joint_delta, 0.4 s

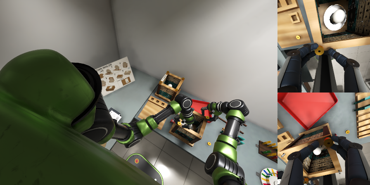R joints -4 32 64 39 -88 103, 665 -107 217, -1 0 -100, -13 -99 0, 29, tips 0 -21 145, 12 28 148, -12 23 147. L joints -20 10 97 39 -96 111, 490 3 220, 0 0 -100, -12 -99 0, 28, tips 0 20 146, 12 -23 147, -12 -27 148. Torso joints 798. Base. Camera 89 47 993, 43 38 -82, 66 -76 0

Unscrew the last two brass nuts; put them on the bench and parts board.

R514500500500515509492t500500500i500491498m500493498 L517488512513471468494t500500500i500505499m500508498 B500500500
